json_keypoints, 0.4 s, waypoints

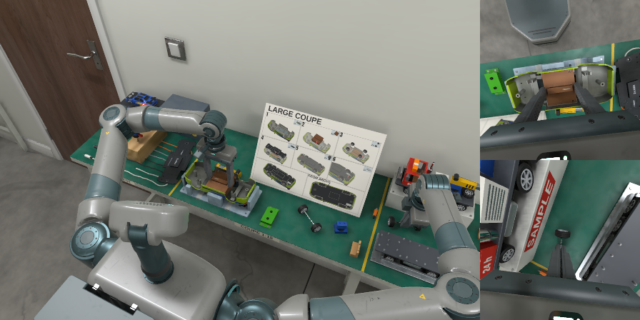R 646 -519 823, 20 5 -98, -95 -25 -21, 1. L 523 114 875, 0 0 -100, 0 100 0, 74. Base. Camera -214 -372 1880, 61 33 -72, 44 -90 -4
{"right": {"points": [621.3, -525.0, 940.2, 655.7, -516.0, 825.1, 635.5, -521.4, 820.6]}, "left": {"points": [522.5, 114.0, 994.6, 522.5, 160.8, 874.5, 522.7, 66.9, 874.7]}, "base": [0.0, 0.0, 0.000]}

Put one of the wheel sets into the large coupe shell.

{"right": {"points": [621.4, -525.9, 940.2, 654.9, -516.5, 824.9, 636.1, -521.6, 820.8]}, "left": {"points": [523.4, 114.6, 1005.3, 523.2, 160.9, 885.1, 523.5, 67.0, 885.5]}, "base": [0.1, -0.2, 0.000]}
